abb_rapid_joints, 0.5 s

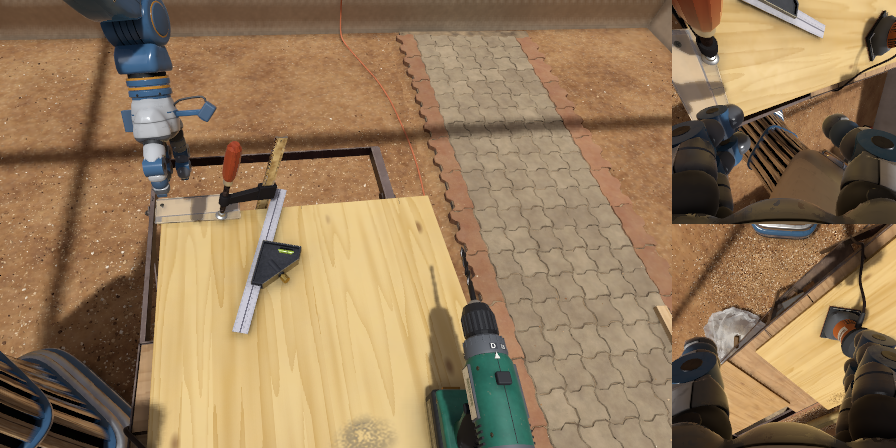R joints -21 47 9 71 -25 74 -53, 531 19 1133, 0 0 -100, 0 100 0, 115, tips 0 -72 116, 15 70 117, -15 70 117. L joints 36 28 -50 110 54 65 15, 225 508 985, 43 -37 -82, 54 -62 57, 67, tips 0 46 116, 15 -44 117, -15 -44 117. Torso joints 246. Camera 675 252 1528, -28 51 -81, 81 58 8
T_ROB_R: MoveAbsJ [-20.6,46.7,9.1,71.0,-25.4,74.1,-53.1], vmax, fine, tool0;
T_ROB_R: g_MoveTo 114.6;
T_ROB_R: Set_thumb [0.0,-71.6,115.8];
T_ROB_R: Set_index [15.3,70.4,117.4];
T_ROB_R: Set_middle [-15.3,70.4,117.4];
T_ROB_L: MoveAbsJ [36.3,28.4,-50.0,109.9,53.9,65.2,14.9], vmax, fine, tool0;
T_ROB_L: g_MoveTo 66.9;
T_ROB_L: Set_thumb [0.0,45.7,116.0];
T_ROB_L: Set_index [15.2,-43.8,117.3];
T_ROB_L: Set_middle [-15.2,-43.8,117.3];
Set_torso [246.1];

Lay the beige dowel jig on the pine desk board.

T_ROB_R: MoveAbsJ [-20.6,46.7,9.1,70.9,-25.3,74.2,-53.1], vmax, fine, tool0;
T_ROB_L: MoveAbsJ [63.1,54.1,-40.0,80.8,68.5,81.9,18.2], vmax, fine, tool0;
T_ROB_L: g_MoveTo 58.1;
T_ROB_L: Set_thumb [0.0,41.3,116.8];
T_ROB_L: Set_index [15.2,-40.0,118.1];
T_ROB_L: Set_middle [-15.2,-40.0,118.1];
